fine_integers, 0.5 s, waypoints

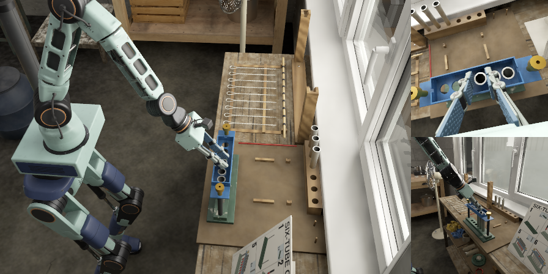R 549 -26 991, 60 0 -80, 1 -100 1, 26. Base. Camera 637 -850 2017, -11 66 -74, 99 12 -4
54913,-2635,99103,29756,122,9953,2608,0,0,0

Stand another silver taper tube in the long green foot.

54884,-2700,99539,29765,106,9955,4108,-6,18,-1
